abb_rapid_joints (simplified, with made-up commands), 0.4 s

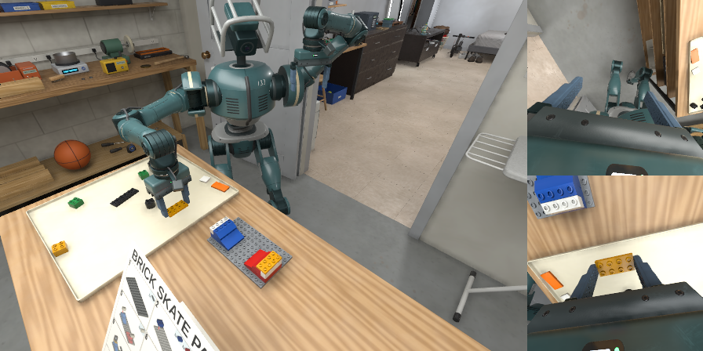R joints 90 43 -78 71 -94 103 -7, 556 -313 98, -1 -1 -100, 57 -82 0, 63. L joints -19 135 63 111 -37 100 -121, 296 192 321, 0 0 -100, 0 -100 0, 110. Torso joints 267. Base. Camera 1160 -206 626, -77 20 -60, 26 97 0
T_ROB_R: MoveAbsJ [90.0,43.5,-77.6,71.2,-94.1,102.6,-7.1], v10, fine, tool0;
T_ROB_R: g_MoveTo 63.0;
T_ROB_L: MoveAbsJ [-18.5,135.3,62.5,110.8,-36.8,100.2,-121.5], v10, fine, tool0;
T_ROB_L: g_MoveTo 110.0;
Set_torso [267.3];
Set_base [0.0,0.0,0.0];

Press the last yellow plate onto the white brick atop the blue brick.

T_ROB_R: MoveAbsJ [90.8,24.9,-78.7,55.4,-96.1,100.4,-2.7], v300, fine, tool0;
T_ROB_R: g_MoveTo 53.2;
Set_base [0.1,0.1,0.0];
